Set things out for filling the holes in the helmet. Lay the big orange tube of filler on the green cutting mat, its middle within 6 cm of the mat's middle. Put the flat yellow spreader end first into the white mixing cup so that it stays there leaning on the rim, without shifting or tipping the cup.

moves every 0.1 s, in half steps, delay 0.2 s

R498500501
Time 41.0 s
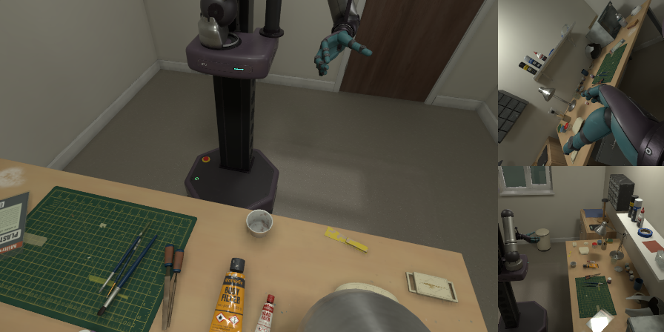C547 R562575416525503403404511475096t515488623i521606624m504606625r487607622l472604602e532498472

hold
Ri501500500r500489501l500498501
Ri502500500m501500500r500458494l502476507
Ri502500500m502500500r502437467l506446496
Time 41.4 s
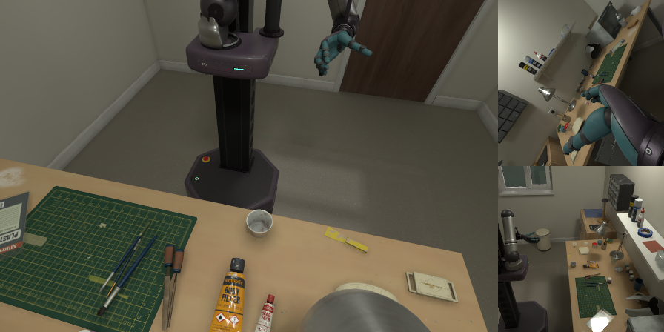C547 R562575416525503403404511475096t515488623i521606624m504606625r487606622l472604602e532498472

Rm502500500r503450448l507439468
R497498499r502478457l505462455
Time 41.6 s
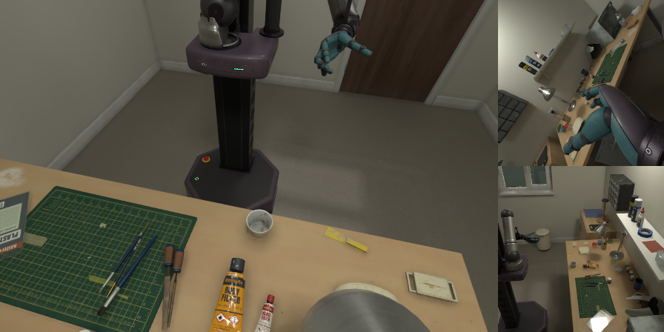C547 R562575416525503403404511475096t515488623i522605624m504606625r487589622l472597606e532498472

Rl501489465
Rl500500486
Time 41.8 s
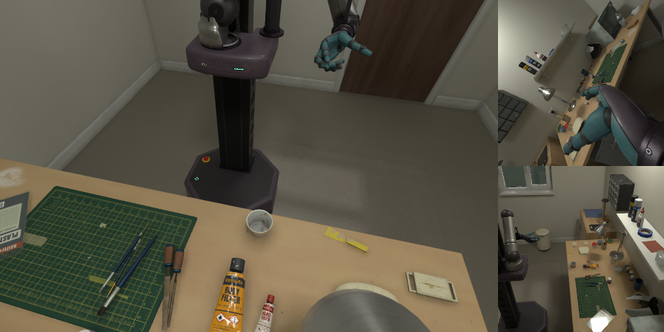C547 R562575416525503403404511475096t515488623i523606624m506606625r490540580l478541586e532498472

Rt500501500i500499500m500499500r500501495l500502494
R497508488501502493500t500511501i500492501m500489500
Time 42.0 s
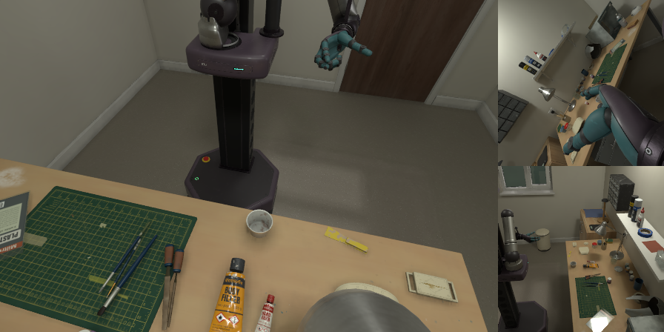C547 R562575416525503403404511475096t515488623i523606624m506606625r490540571l479537566e532498472

R494522470506504482500t500511501i501491501m500488500
R492538445510508467500t500514501i501486501m500488500
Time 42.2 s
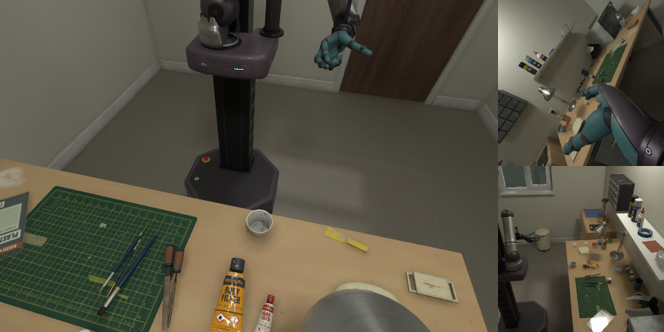C547 R562575416525503403404511475096t515488623i523605624m506606625r490540569l478538562e532498472

R487552423514512455500t500512500i500488500m500488500
R484564407516516445500t500513500i500489500m500488500
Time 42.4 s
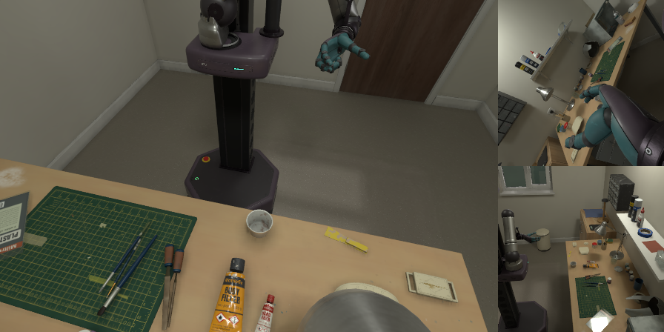C547 R562577413524503403404517477083t515498624i524597625m506596625r490541566l478539560e532498471

R482570395516518439500t500512500i500489500m500488500
R477572390515522433500t500505500i500495500m500495500
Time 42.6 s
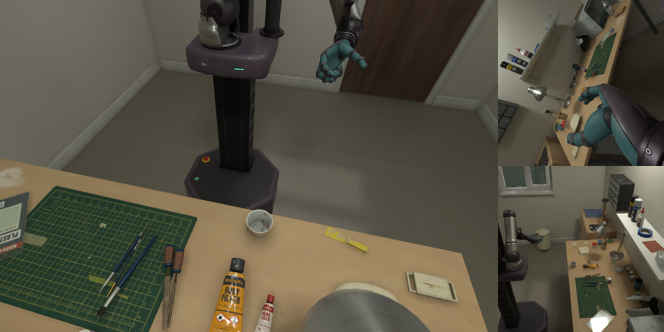C547 R561581407521504402406530481067t515506624i524588626m506588625r490541566l478539560e532499468

R475570389514524431500t500503500i500495500m500495500
R474566392514524429500i500498500m500498500
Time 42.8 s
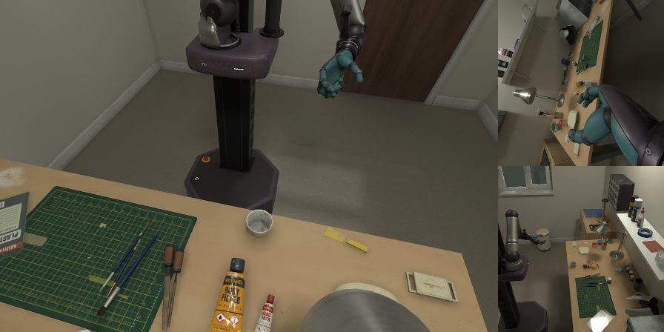C547 R560586401518504402410542486056t515512624i524583626m506583625r490541566l478539560e532500463

R472562392514526429500t500510499i499494499m500494499r500500498l501500498
R471558395512526430500t500504500i500497500m500498500r500499500l501500499
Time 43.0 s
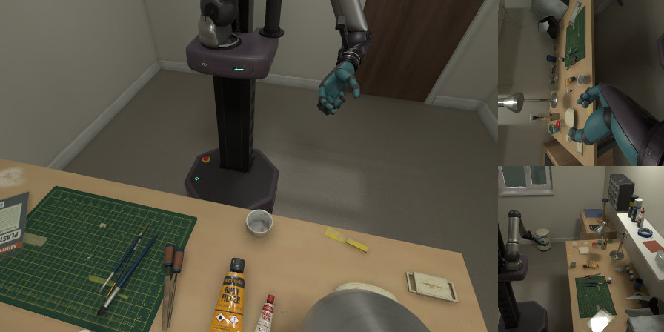C547 R557593389511505401422563495050t515514624i524580626m506579625r490541566l478539560e532501458

R467552397512528430500t501511499i500494500m500495499r500500498l500500498
R466548399510530431500t500496500i500502500m500502500r500500501l500500501
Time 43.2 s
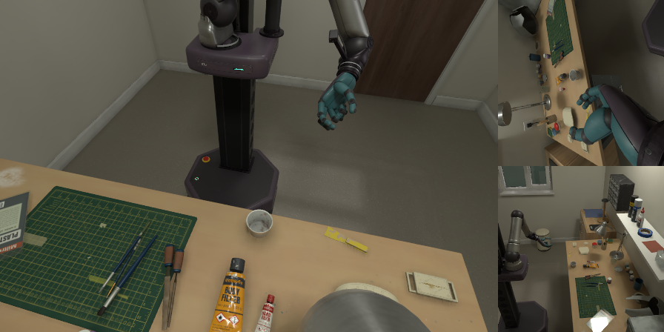C547 R555598380504507400436577503042t515519624i523576625m506576625r490540565l479539559e530501452

R462544401507530430500
R461542403507532430500
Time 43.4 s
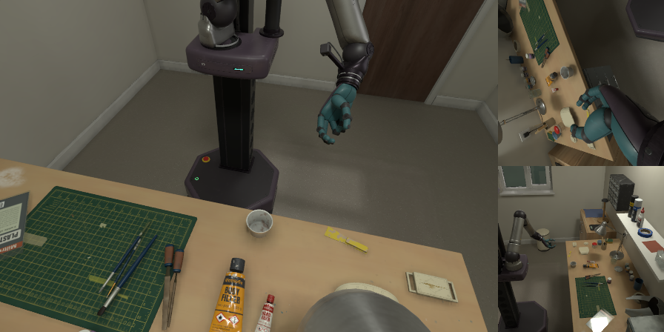C547 R552603372498510401453588510037t516523624i524574625m506575625r490540565l479539558e528502447

R460538404505532430500
R456534406505532430500
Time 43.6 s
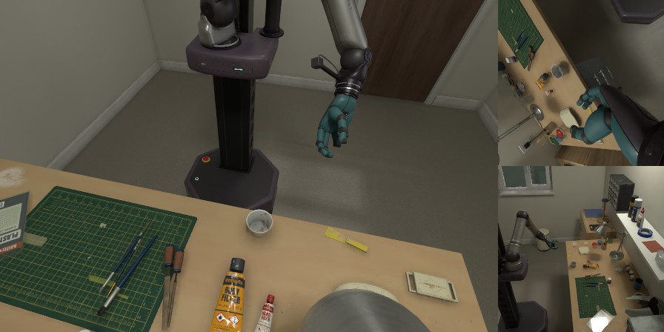C547 R549607364491513401472595515044t515518624i523577625m506577625r490540566l479539559e526502442

R452532407506532432500
R447528410506532432500
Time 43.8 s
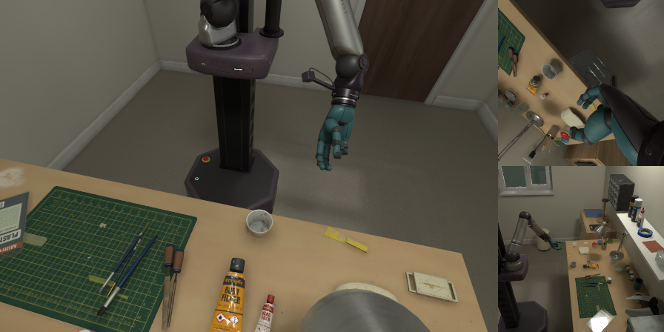C547 R546610356485517403492598518046t515516624i523578625m506578625r490540566l479539560e523503438

R443528411506534432500
R439524413508534432500
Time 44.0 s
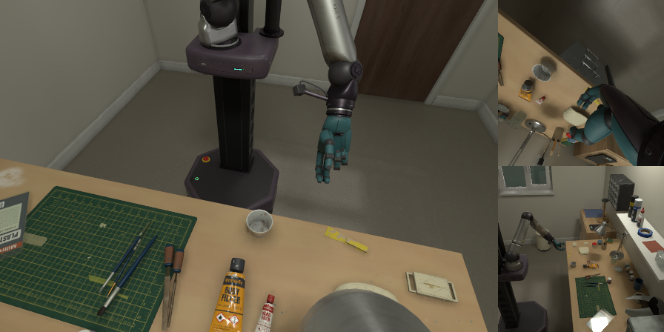C547 R542613348479522405512597519046t515516624i523578625m506578625r490540566l479539560e520504434

R435524417508534432500
R428524422508534432500
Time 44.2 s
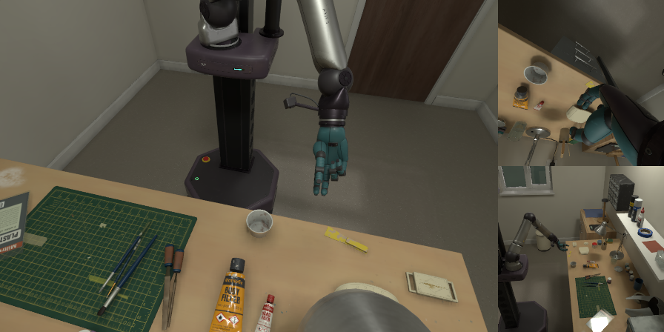C547 R537616341475528407532593519046t515516624i523578625m506578625r490540566l479539560e517504429

R423526426508534432500
R417526433511534433500
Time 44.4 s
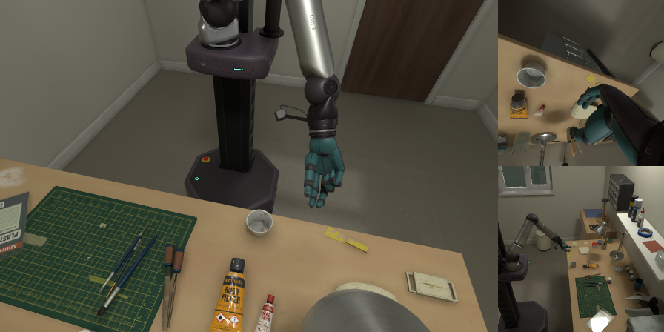C547 R533618336472533410547587518046t515516624i523578625m506578625r490540566l479539560e513506425

R413528439512534432500
R405528445512532432500
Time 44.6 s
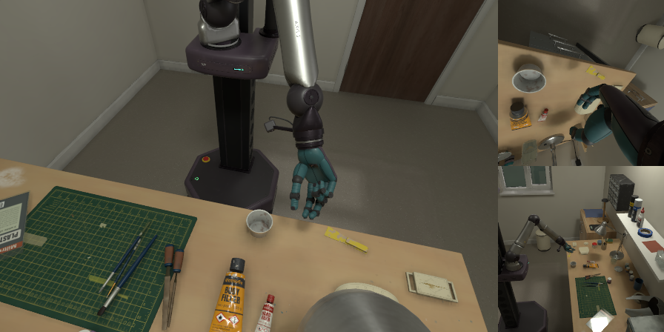C547 R526621328470543415568572513046t515516624i523578625m506578625r490540566l479539560e511507422

R402530452514532431500
R398530463516530435500
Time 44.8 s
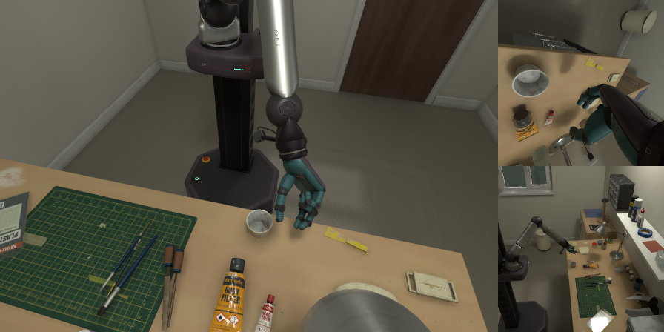C547 R519624323471551419581558508046t515516624i523578625m506578625r490540566l479539560e505509417

R400528473517530437500
R407526485517526443500
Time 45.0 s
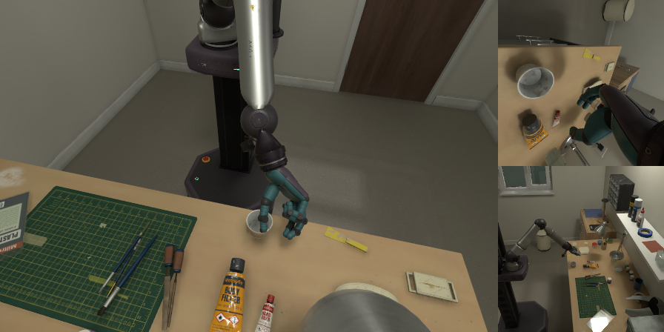C547 R511627319475560424591541502046t515516624i523578625m506578625r490540566l479539560e497512411

R416524492515522448500
R434518498512516460500
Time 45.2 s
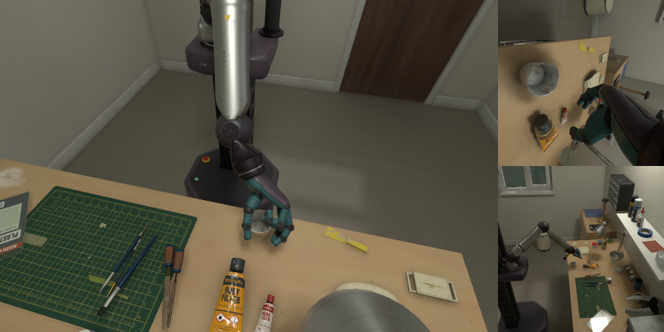C547 R504630317480567429597525496046t515516624i523578625m506578625r490540566l479539560e488514407

R450514499507512471500
R470506500505508481500
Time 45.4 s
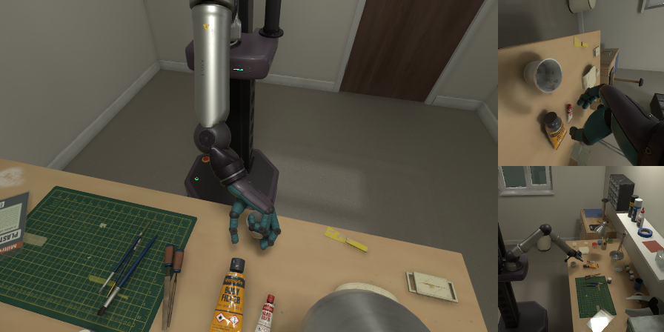C547 R497632317485573433599511491046t515516624i523578625m506578625r490540566l479539560e480517404

R481504501
R487502501502502495500
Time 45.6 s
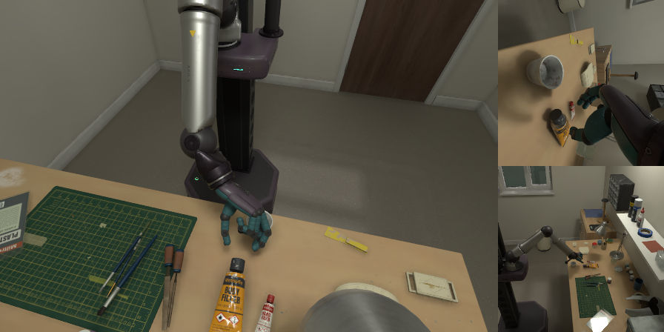C547 R494633317489575435599504488046t515516624i523578625m506578625r490540566l479539560e476519403

R492500501501502497500
R494500502
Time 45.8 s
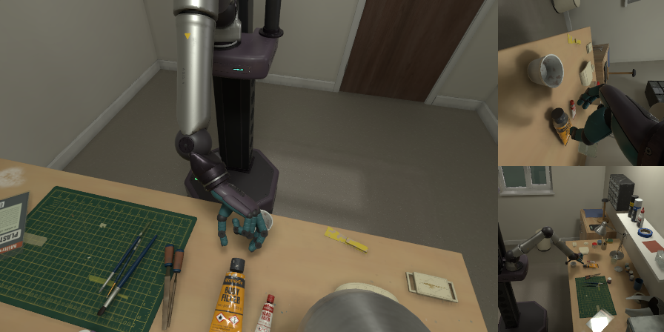C547 R492633316490576436599501486046t515516624i523578625m506578625r490540566l479539560e474520402

hold
hold
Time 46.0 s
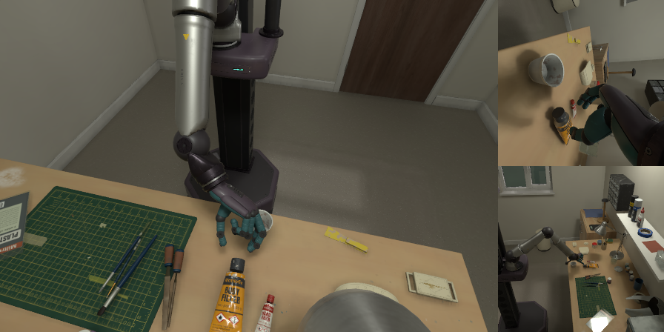C547 R492634316491577436599500486046t515516624i523578625m506578625r490540566l479539560e473520402

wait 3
R498496505
hold
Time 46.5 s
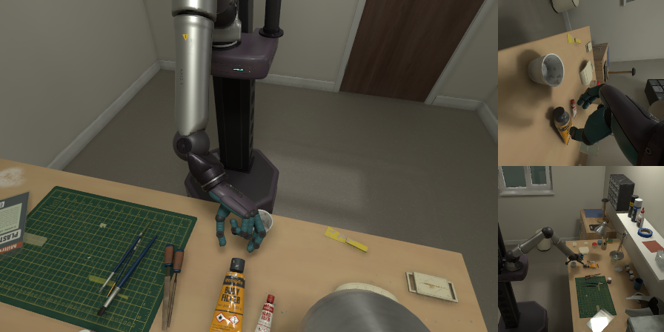C547 R492634316491577436599500486046t515516624i523578625m506578625r490540566l479539560e473520402

hold
hold
R498500501
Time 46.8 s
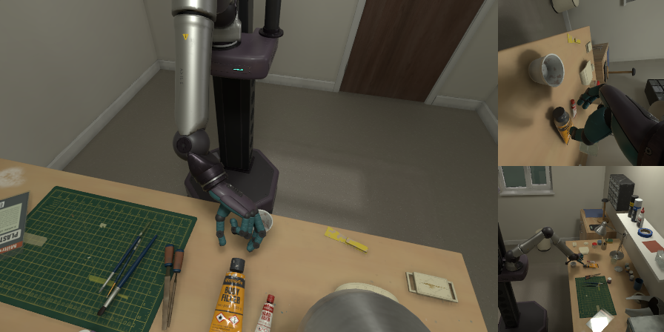C547 R492634317491577436599500486046t515516624i523578625m506578625r490540566l479539560e473520402

R501510497
R501524493499502498500
R502540488
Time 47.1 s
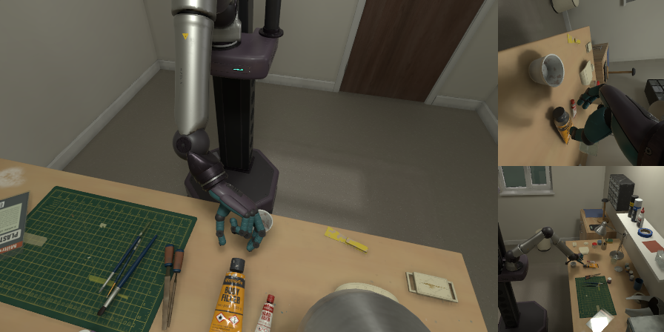C547 R492633317491577436599500486046t515516624i523578625m506578625r490540566l479539560e473520402

R500550485499504498500
R499550487
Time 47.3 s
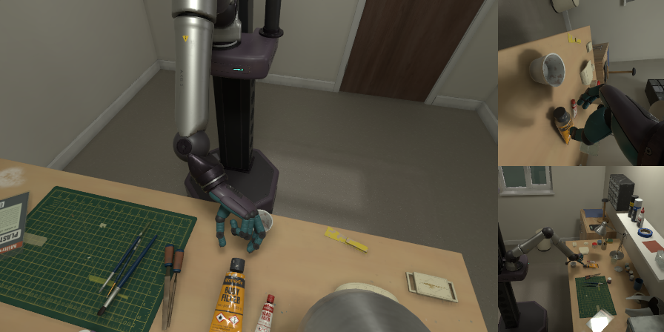C547 R492635316491577436599500485046t515516624i523578625m506578625r490540566l479539560e473521401

R499546487
R499538492
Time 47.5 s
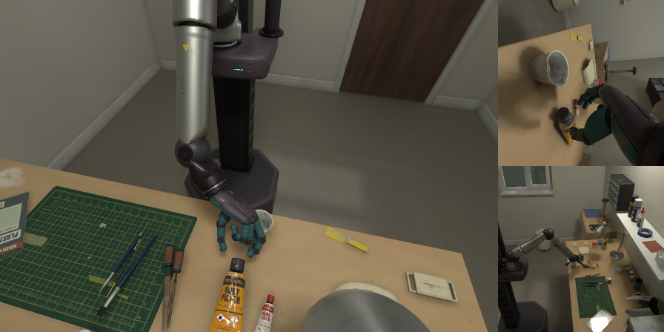C547 R492639315490577437599500485046t515516624i523578625m506578625r490540566l479539560e473525400

R497532493
R498526494
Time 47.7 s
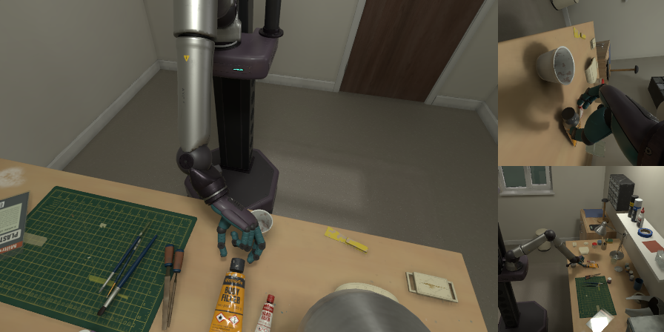C547 R492643314490577437599499484046t515516624i523578625m506578625r490540566l479539560e473528398

R498522496
hold
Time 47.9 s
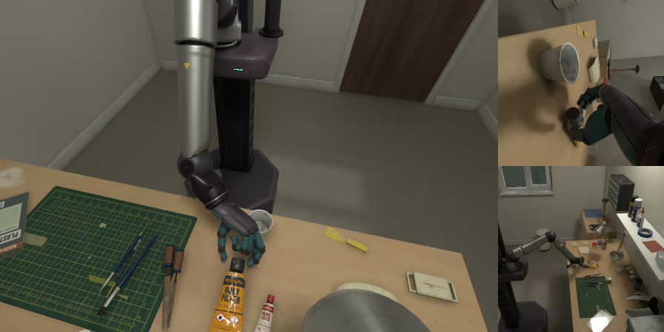C547 R492645313490577437599499484046t515516624i523578625m506578625r490540566l479539560e472531397

hold
hold
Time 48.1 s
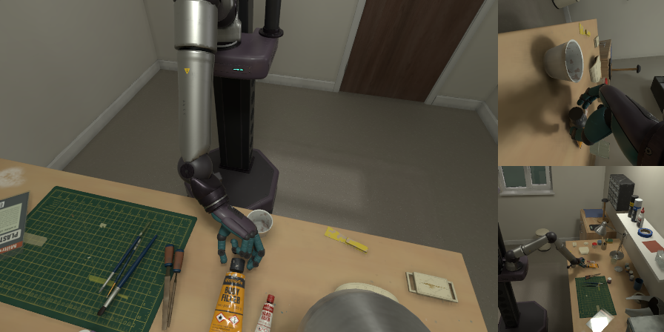C547 R492648312490577436599499484046t515516624i523578625m506578625r490540566l479539560e472533396

Rt500505500i500495500m500496500
hold
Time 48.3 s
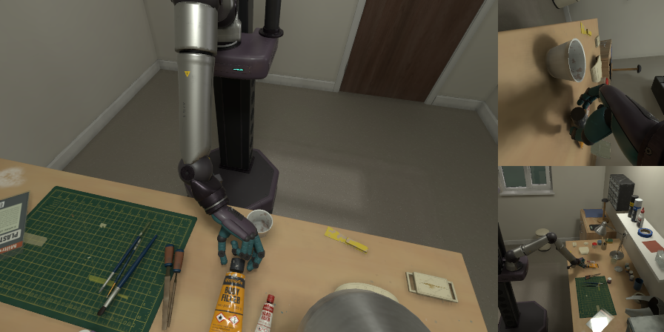C547 R492649312490577436599499484046t515516624i523578625m506578625r490540566l479539560e472534396

Rt500505500m500496500
Rt500504500i500496500m500496500
